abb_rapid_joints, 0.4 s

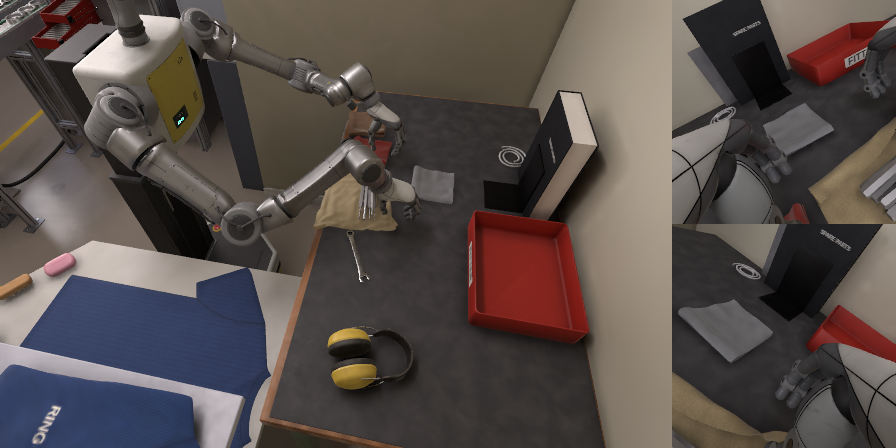R joints 51 23 -25 82 33 -83 28, 787 -148 976, -6 9 -99, 98 18 -4, 45, tips 14 20 134, 25 82 135, 6 81 135, -11 83 131. L joints 50 30 -39 101 34 -84 57, 725 82 997, -2 -20 -98, -100 6 0, 50, tips 13 -18 134, 25 -83 135, 6 -83 135, -11 -85 131. Torso joints 754. Base. Camera 761 -887 1820, -12 61 -78, 98 19 -1
T_ROB_R: MoveAbsJ [50.8,22.6,-24.9,82.4,33.1,-82.7,28.0], vmax, fine, tool0;
T_ROB_R: g_MoveTo 45.4;
T_ROB_R: Set_thumb [13.6,20.0,133.9];
T_ROB_R: Set_index [25.0,81.7,135.3];
T_ROB_R: Set_middle [6.4,81.5,135.3];
T_ROB_R: Set_ring [-11.4,82.8,130.9];
T_ROB_L: MoveAbsJ [50.3,29.5,-39.1,100.6,34.4,-83.5,57.0], vmax, fine, tool0;
T_ROB_L: g_MoveTo 49.5;
T_ROB_L: Set_thumb [13.2,-17.5,134.0];
T_ROB_L: Set_index [24.9,-83.3,135.3];
T_ROB_L: Set_middle [6.2,-83.1,135.1];
T_ROB_L: Set_ring [-11.2,-84.7,131.2];
Set_torso [754.4];
Set_base [0.0,0.0,0.0];

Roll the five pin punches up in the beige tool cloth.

T_ROB_R: MoveAbsJ [50.0,21.7,-25.6,81.5,32.0,-80.9,28.1], vmax, fine, tool0;
T_ROB_R: g_MoveTo 45.6;
T_ROB_R: Set_thumb [13.8,19.4,133.9];
T_ROB_R: Set_index [24.9,81.8,135.3];
T_ROB_R: Set_middle [6.5,81.0,135.1];
T_ROB_R: Set_ring [-11.4,83.0,130.9];
T_ROB_L: MoveAbsJ [50.1,29.9,-38.6,100.4,35.3,-82.9,56.2], vmax, fine, tool0;
T_ROB_L: Set_thumb [13.3,-17.4,134.0];
T_ROB_L: Set_index [25.0,-82.8,135.4];
T_ROB_L: Set_middle [6.2,-83.3,135.1];
T_ROB_L: Set_ring [-11.2,-85.0,131.2];
Set_base [0.2,-0.1,0.0];
